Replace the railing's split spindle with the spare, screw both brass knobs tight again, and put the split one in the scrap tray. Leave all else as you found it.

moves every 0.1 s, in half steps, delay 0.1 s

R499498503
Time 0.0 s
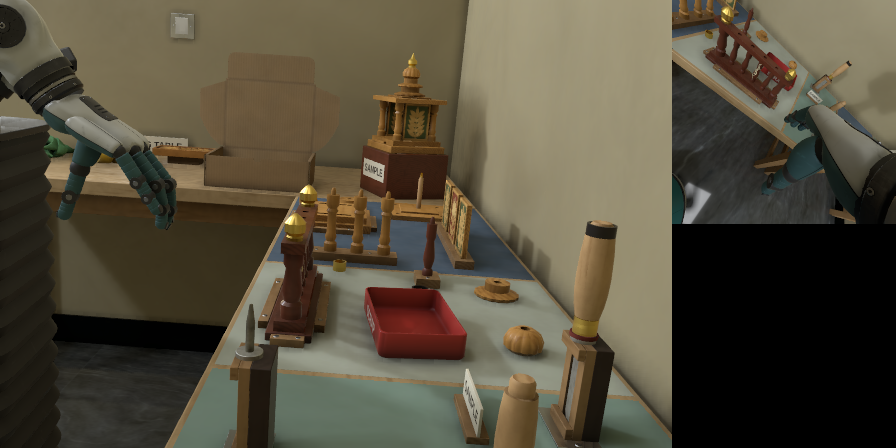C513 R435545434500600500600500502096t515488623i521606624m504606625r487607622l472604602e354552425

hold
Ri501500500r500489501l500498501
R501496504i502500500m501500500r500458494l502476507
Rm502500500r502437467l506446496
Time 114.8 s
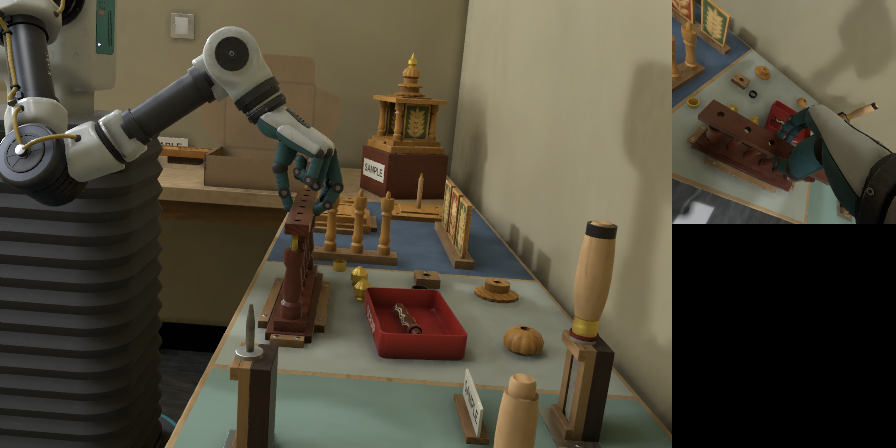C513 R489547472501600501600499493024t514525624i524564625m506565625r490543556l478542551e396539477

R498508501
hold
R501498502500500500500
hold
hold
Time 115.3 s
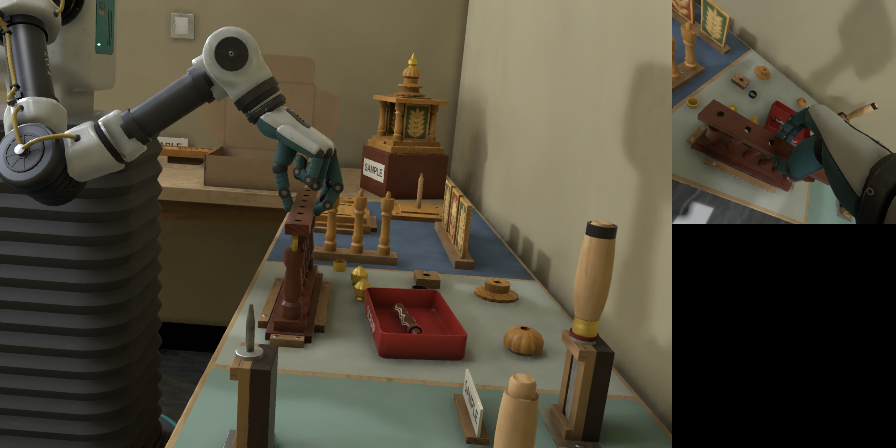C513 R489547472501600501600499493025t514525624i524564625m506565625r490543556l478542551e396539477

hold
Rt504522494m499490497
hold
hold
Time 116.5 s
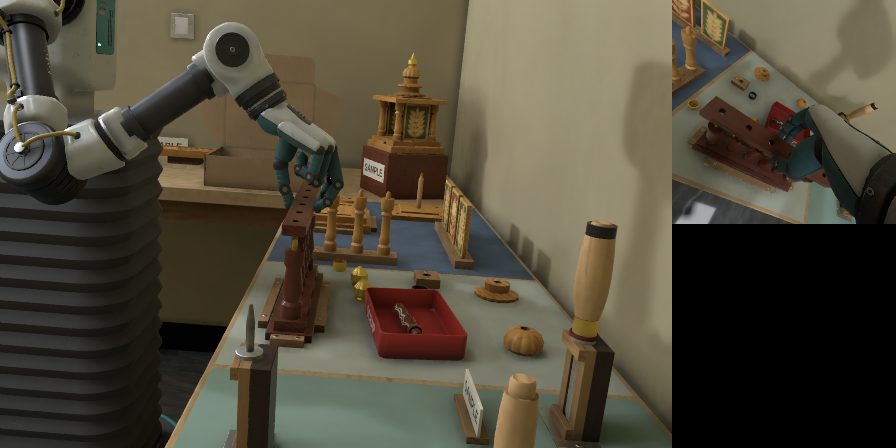C513 R489546472501600502600499493025t515525624i524564625m506564625r490543556l478542551e396538476

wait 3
R498498501497500500500
R500498503
R498498504494498499500
R498498504493498501500
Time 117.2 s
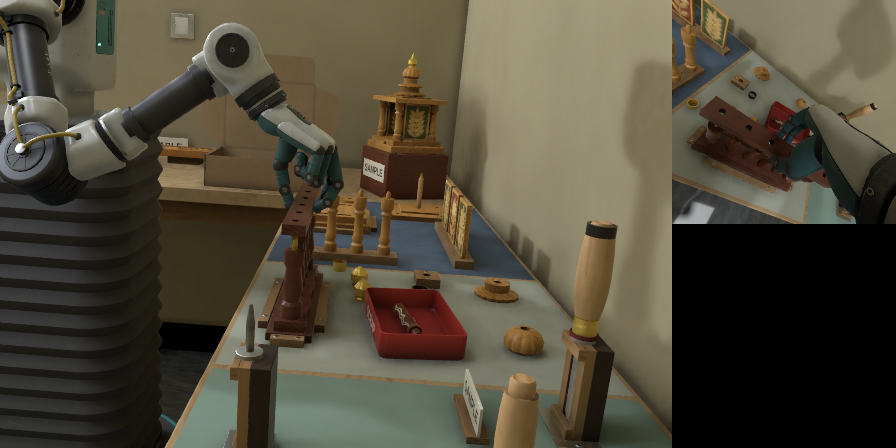C513 R489546472501600501600499494025t515525624i524564625m506564625r490543556l478542551e396539476

R498500504493498501500
R500504503
R498506501
R498508501
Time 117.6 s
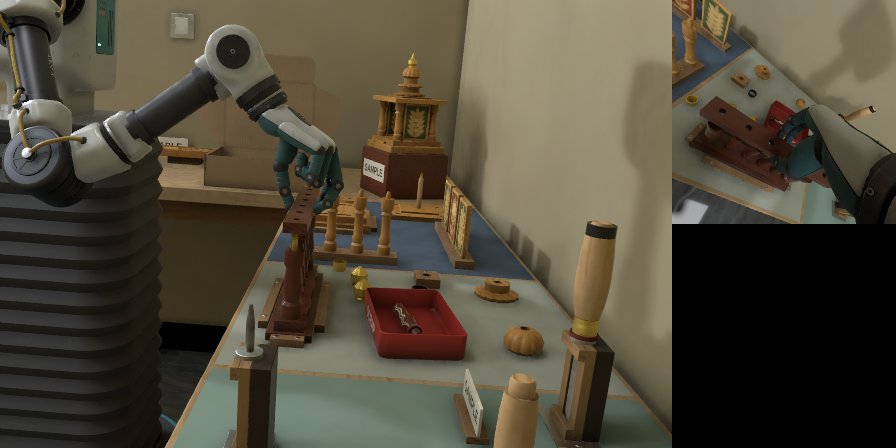C513 R489547472501600497600499495025t515525624i524564625m506564625r490543556l478542551e397540479

R498504501
hold
hold
hold
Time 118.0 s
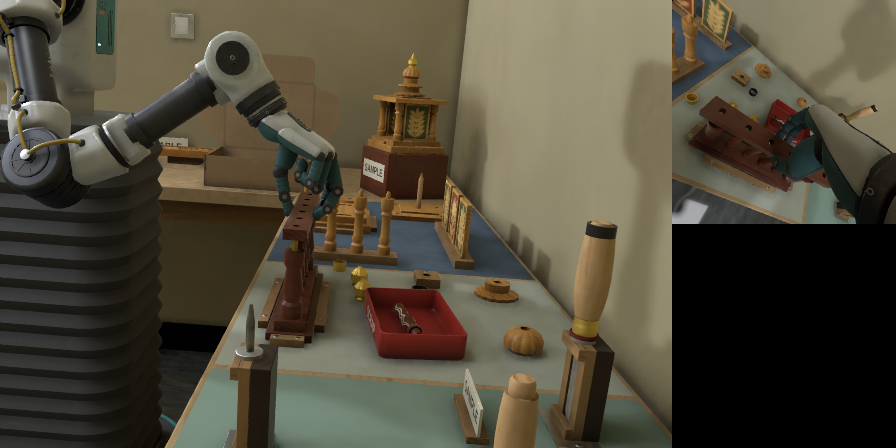C513 R489548472501600497600499495025t515525624i524564625m506564625r490543556l478542551e396541479

R500500503
R498502501
R498506501
R498506501
R498506504
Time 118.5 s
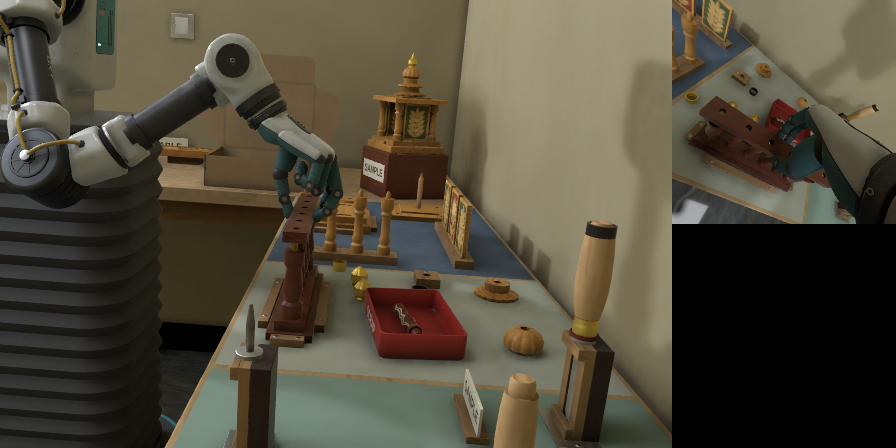C513 R489549472501600497600499495025t515525624i524564625m506564625r490543556l478542551e396541479

R498506504
R500506503t502523493m500491496
R498506501
R498504501
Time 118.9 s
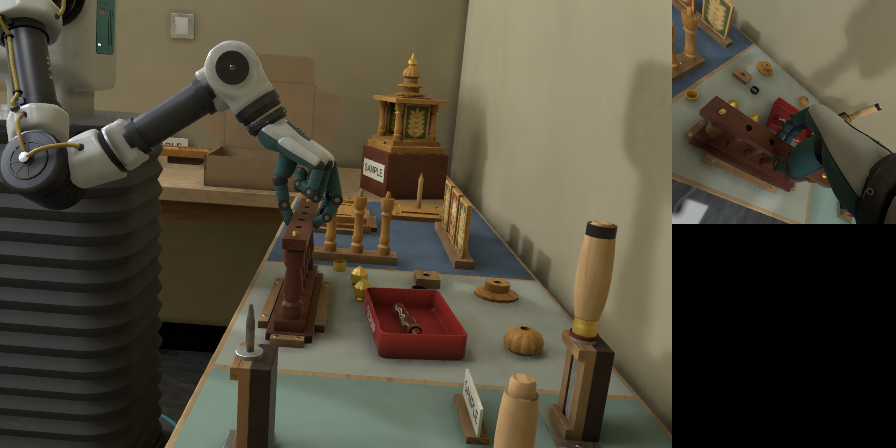C513 R489552472501600497600499495025t515525624i524564625m506564625r490543556l478542551e395542480

R498506501
R500504503
hold
hold
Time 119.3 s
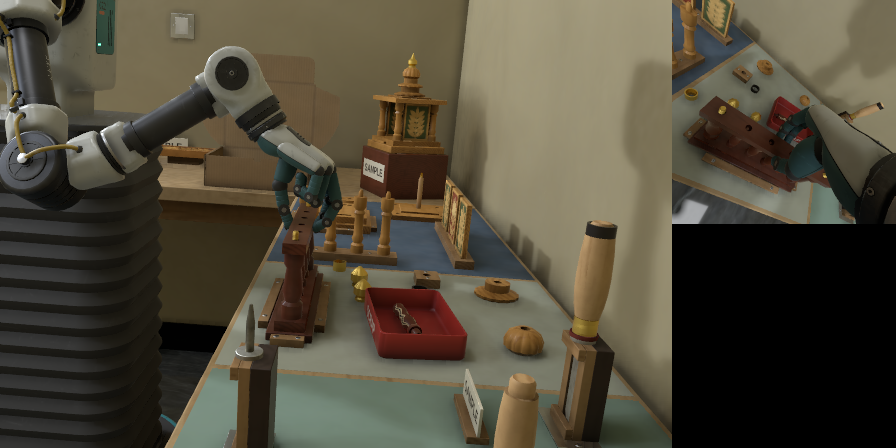C513 R489553472501600497600499495025t515525624i524564625m506564625r490543556l478542551e394542480

Rt501512497i499494498m500495498
R500496503t500499500i500499500m500499500
R500480503500502500500t500498500i500502500m500502500
R500458503t500496500i500504500m500504500
R501432504499498498500t500495500i500509500m500508500r500499502l500499501
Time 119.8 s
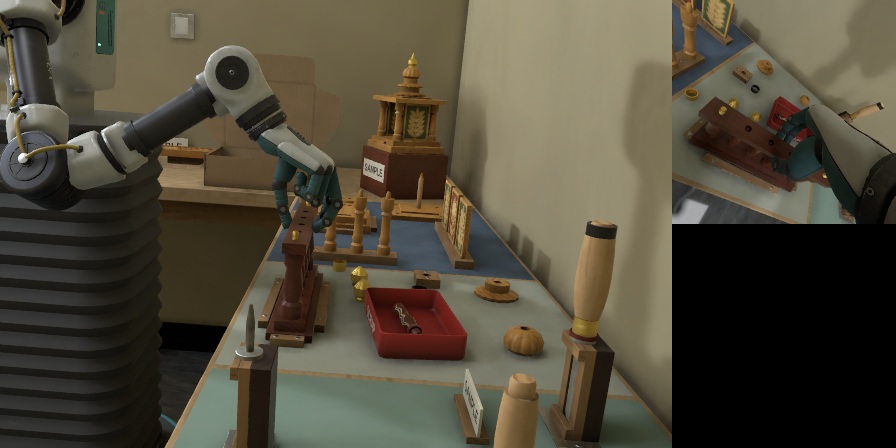C513 R489552472500600498600499494028t515522624i524565625m506565625r490543556l478542551e395542480

R503424510500488500500t500497500i500507500r500497503l501497503
R521454529500464500500t501500500r500499505l501498505
R539496548501438502500t500502500r500499503
R549526561501424502500t500502500r500500502l500500502
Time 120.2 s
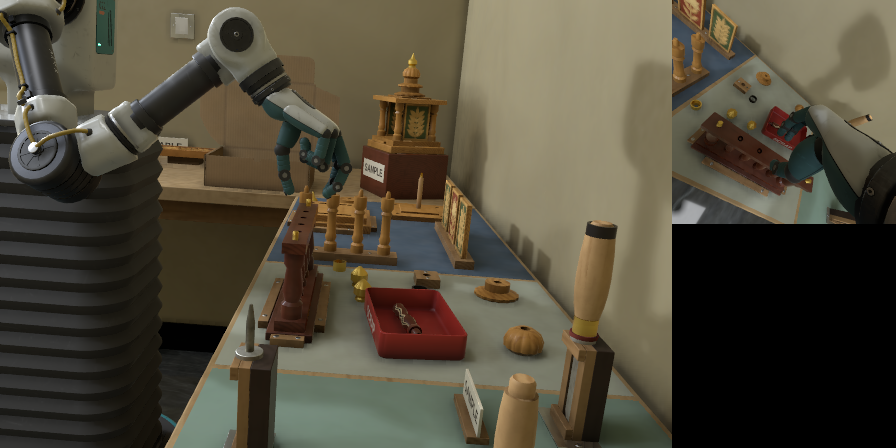C513 R491540474501600497600499504039t515519624i524573625m506573625r490541559l479539554e401538478

R551532564501420502500r500500502l500500502
R551536564500420500500r500500502
R550538562500422500500r500500502l500500502
R549546561500422500500r500500502
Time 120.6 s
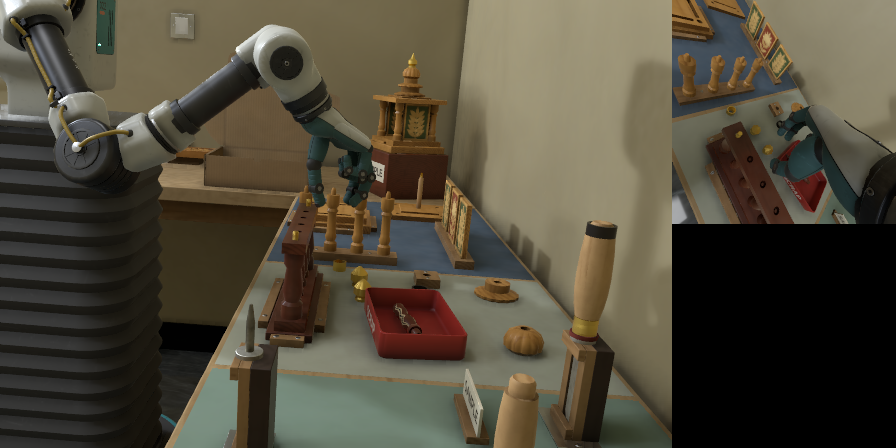C513 R501547487500600499583500555038t515520624i524573625m506573625r490541562l478539557e414536486

R546556558503426500500r500500502l500500502
R536570545502442499500r500500502
R521578529500462500500
R507566515499480498500r500499501
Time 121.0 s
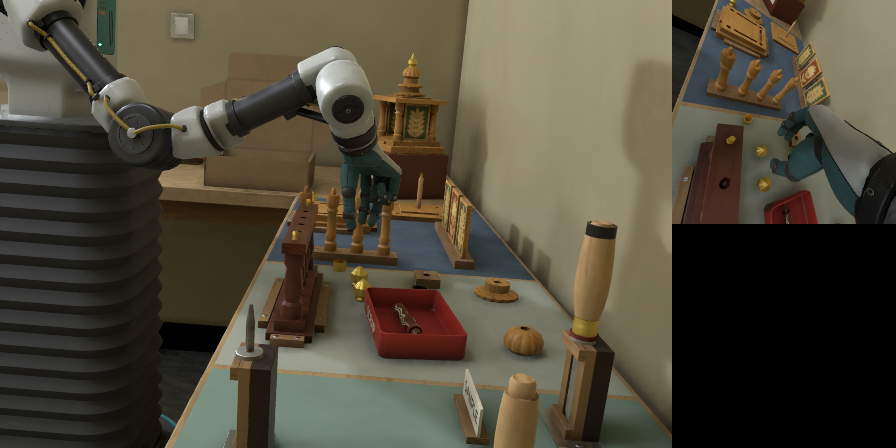C513 R511559498500600500547500588038t515520624i524573625m506573625r490541565l478539559e429528497

R501540507499492498500
R498520501
R498508501
hold
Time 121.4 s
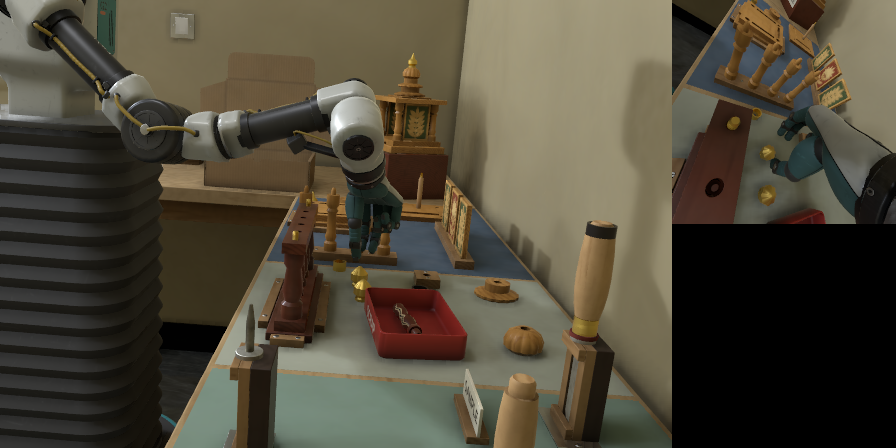C513 R512570500500600500538500592038t515520624i524573625m506573625r490540566l478539559e431527500

R500498503
hold
hold
hold
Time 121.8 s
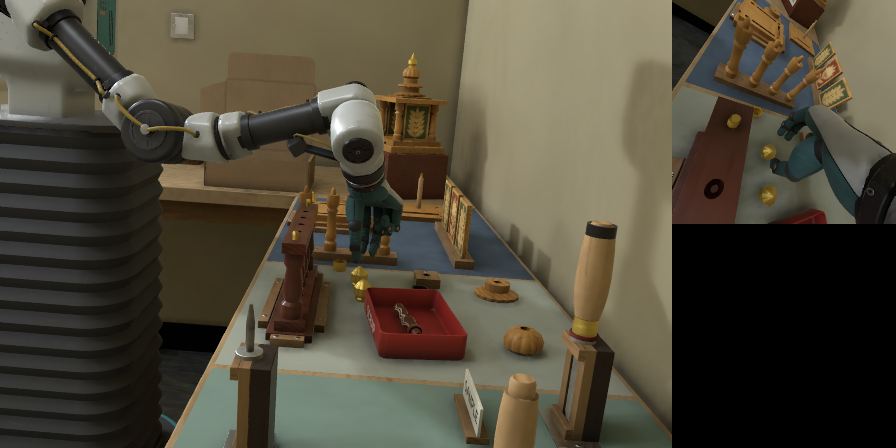C513 R512570500500600500539500592038t515520624i524573625m506573625r490540566l478539559e431527500

R496508501
R496520501
R496534501
R497538503
R497532503
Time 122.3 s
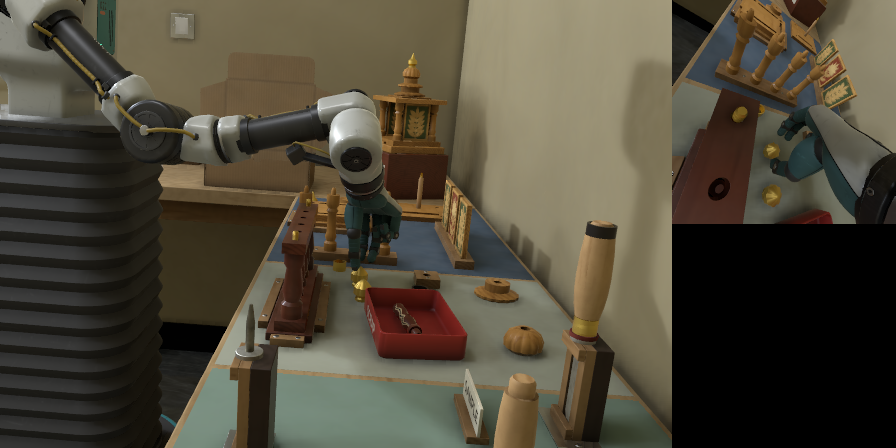C513 R512574499500600500539500592038t515520624i524573625m506573625r490540566l478539559e431528500

R497520503
R498508501
hold
R498496501
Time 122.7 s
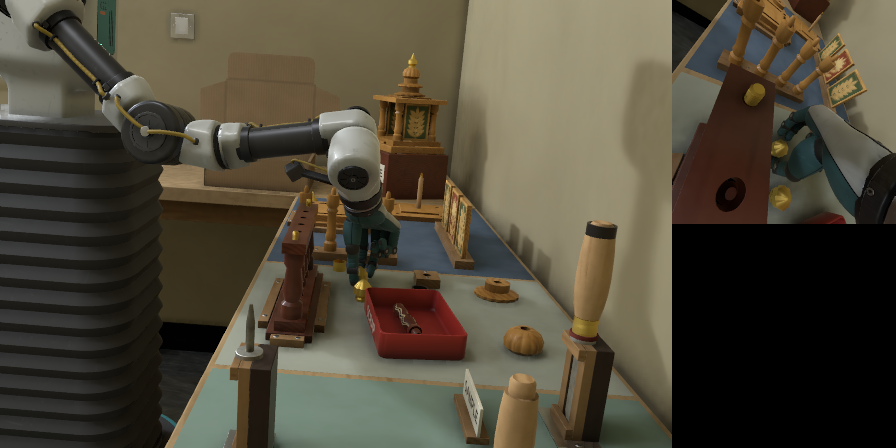C513 R512580499500600500539500592038t515520624i524573625m506573625r490540566l478539559e431528501

Rt500506500i500494500m500494500
Rt500502500i500499500m500498500
Rt501508499i499496500m500496499r500500499l501500499
Rt500504500i500495500m500494500r500500501l501500500
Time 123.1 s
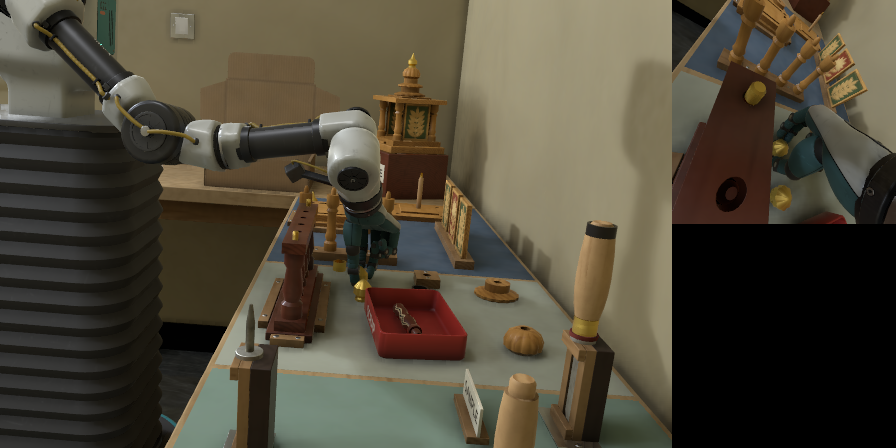C513 R512580499500600500539500592031t515524624i524570625m506570625r490540566l478539559e431528501

Ri500495500m500495500r500500501
Rt500497500i500495500m500495500
Rt500504499i499498499m500499499r500500499
Rt501512497i499496499m500497498r500500497l500500498
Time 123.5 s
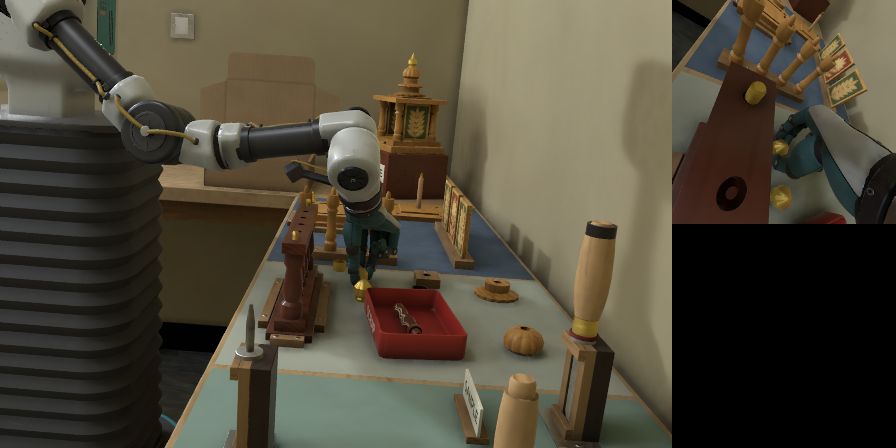C513 R512580499500600500539500592024t515525624i524565626m506564625r490540566l479539559e431528501

Rt502519495i499495498m499495497
Rt501516496i499494498r500500497l501500497
Rt501515496i499491498m500493498r500500497
Rr500500497l501501498
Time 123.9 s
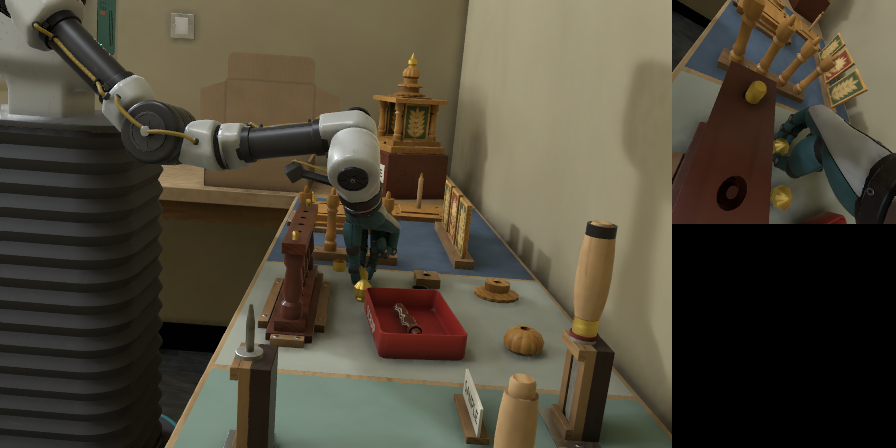C513 R512580499500600500539500592020t515530624i523566625m506565624r490540563l479539556e431528501

Rr500500497l500500498
Rr500500497l500500498
R497488503
R497472503r500501498l500501498
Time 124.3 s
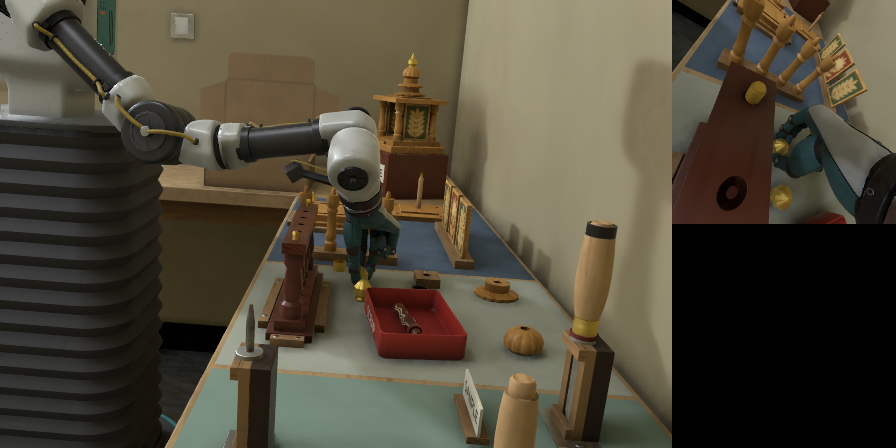C513 R512580499500600500539500592020t515530624i524565626m506564625r491540559l479539554e431528501

R498446501
R498420501
R498402501r499501498l500501499
R497392503
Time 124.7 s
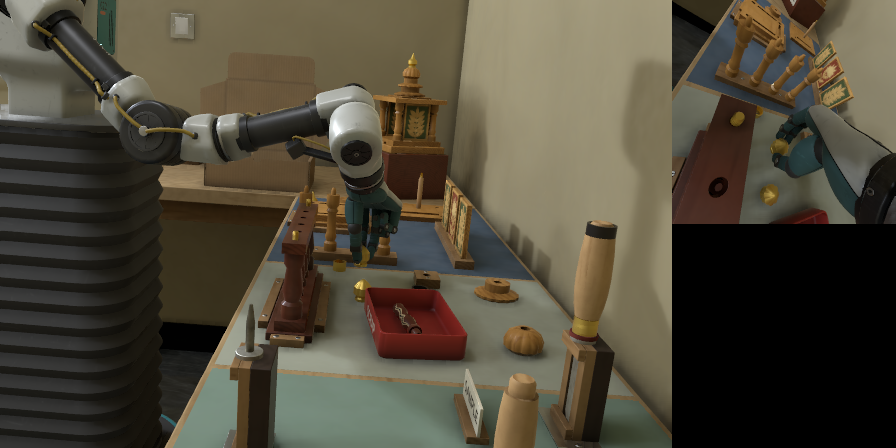C513 R512569499501600500539500592020t515530624i524565626m506564625r491541558l479540552e430528500

R488392502501510502500
R476394502501526502500r500502499l500501499
R459416500501544502500
R446446500500560500500
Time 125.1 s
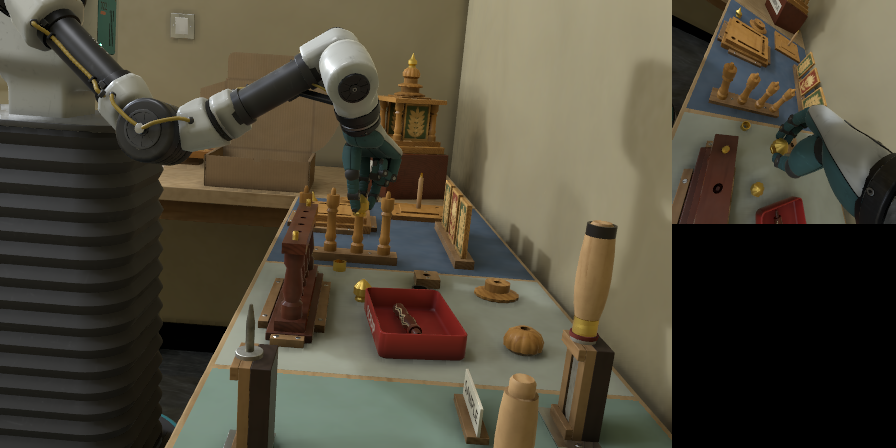C513 R509548499500600500549500587020t515530624i524565626m506564625r490542556l478542551e430527497

R439476500500568500500
R437490502500570500500
R442496501501566502500
R450498502501558502500
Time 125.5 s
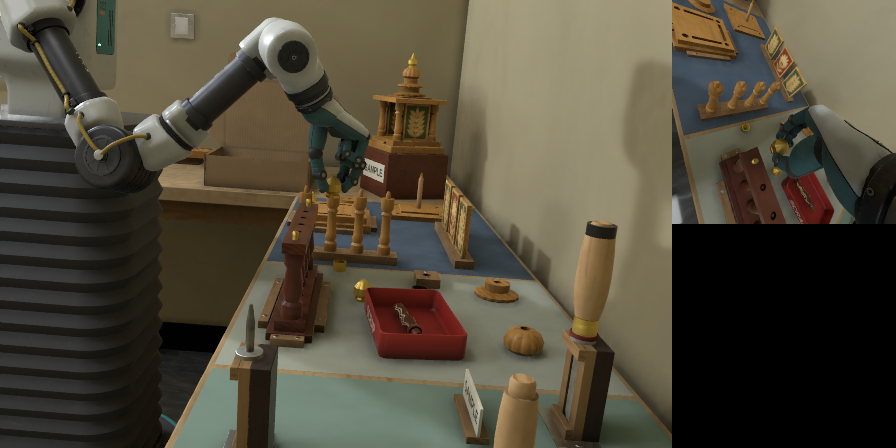C513 R497543499501600500583500556020t515530624i524565626m506564625r490543556l478542551e416538494

R460498501500546500500
R473496501500532500500
R484496503500518500500
R491498502500510500500
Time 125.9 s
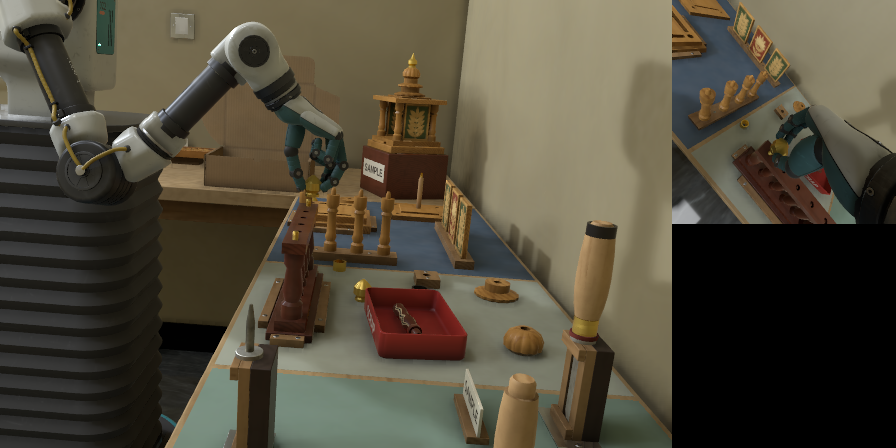C513 R490544498501600500596499529020t515530624i524565626m506564625r490543556l478542551e407545498

R494498502
R497496503498502501500
hold
hold
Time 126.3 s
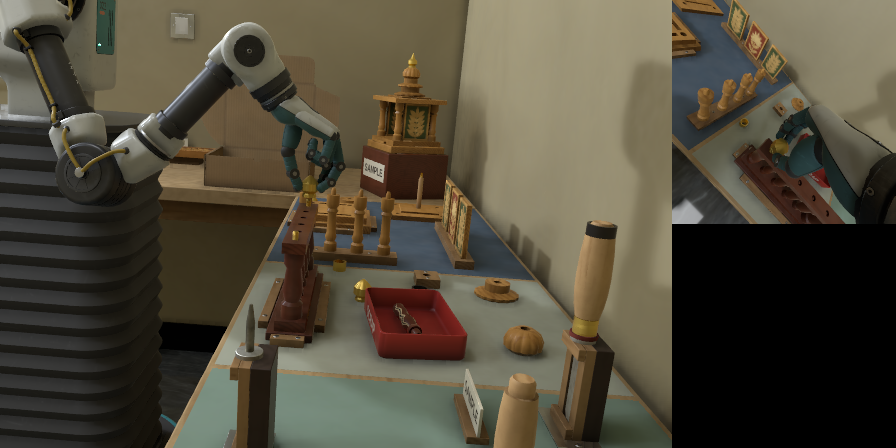C513 R489544498500600500597500526020t515530624i524565626m506564625r490543556l478542551e406546499

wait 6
R497498500
R497502500
R496506501
R497506503
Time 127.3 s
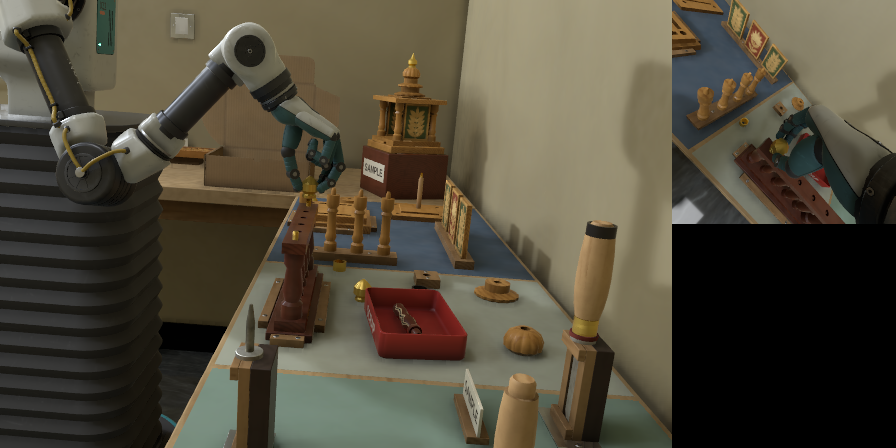C513 R489544498500600500597500526020t515530624i524565626m506564625r490543556l478542551e406546499

R497506503
R498506501
R498506501
R498504501
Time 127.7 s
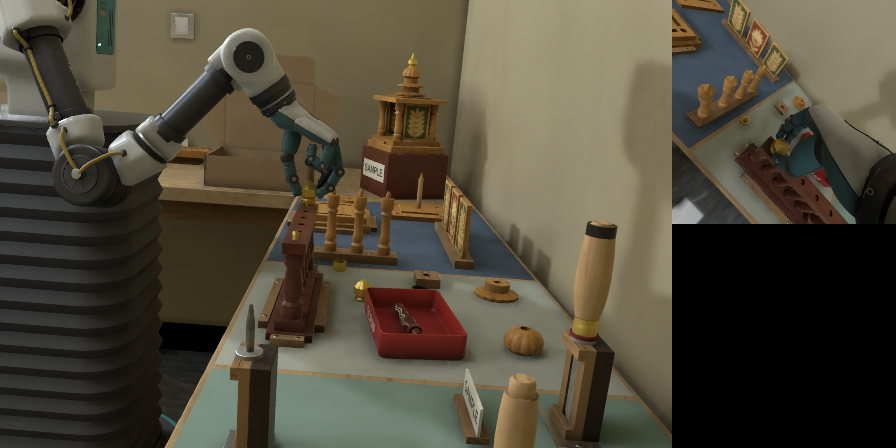C513 R489546498500600500597500526020t515530624i524565626m506564625r490543556l478542551e405546499

hold
R498496501
hold
hold
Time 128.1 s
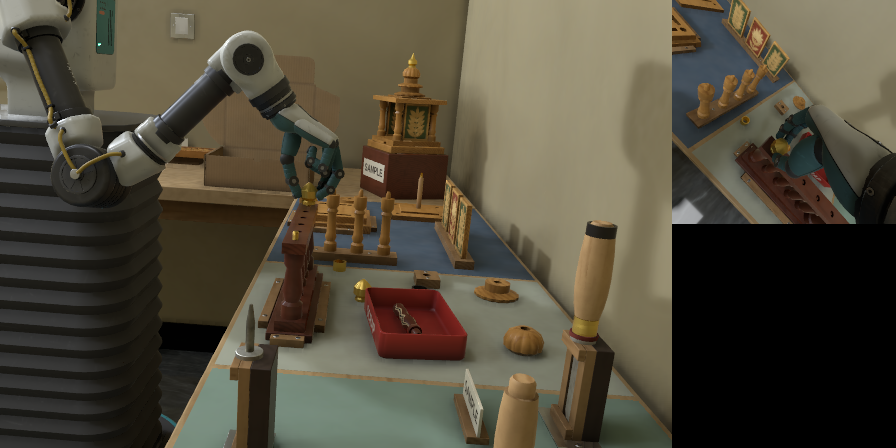C513 R489547498500600500597500526020t515530624i524565626m506564625r490543556l478542551e405546499

hold
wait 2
R497496503500532500500
R497496503500566500500
R497496505500590500500
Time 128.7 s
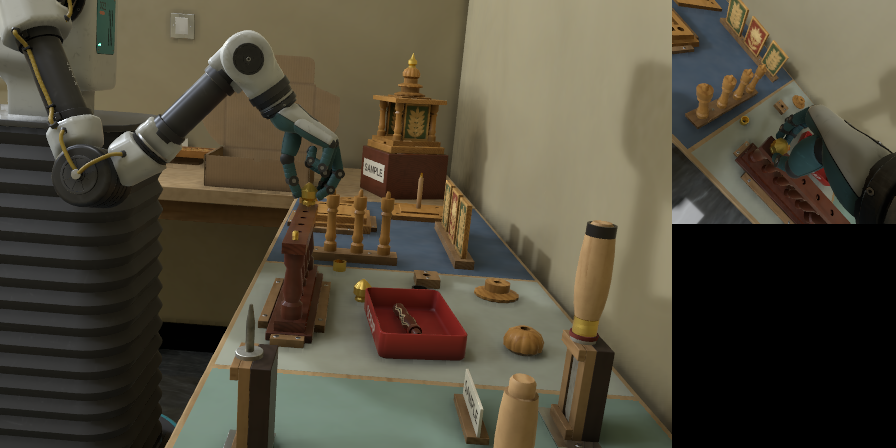C513 R489547498500600500598500520020t515530624i524565626m507564625r490543556l478542551e405547502

R497496505500596500500
R497496505500594500500
R498498504498590501500t502513496i499492497m499494498
R498498504498570501500t501506499i499496499m500497499
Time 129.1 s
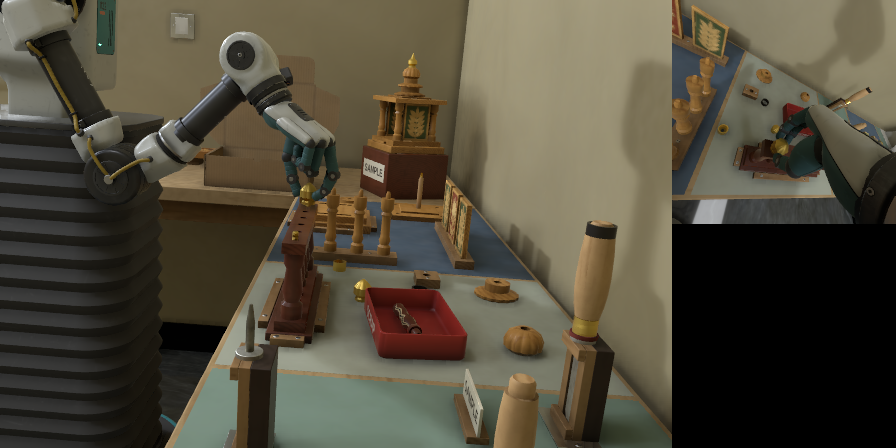C513 R489547498501600501591500458020t514530624i524565626m507565625r490543556l478542551e408548525

R498496504498542501500t500499500i500501500m500501500
R497496503500514500500t500497500i500503500m500502500
R497498503500494500500t501496500i500504500m500504500
R498498501500464500500
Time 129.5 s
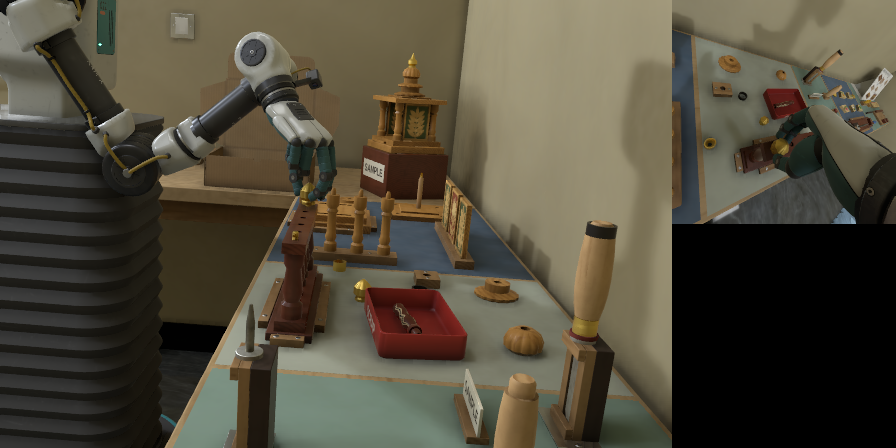C513 R489547499500600500572500431023t514528624i524566626m506566625r490543556l478542551e411546534

R498498501500432500500t500498500
R500496500500410500500t500499500i500501500r500499502l500499502
R500496500500404500500t500499500r500499504l500499503
R498496501500404500500r500497505l501498506
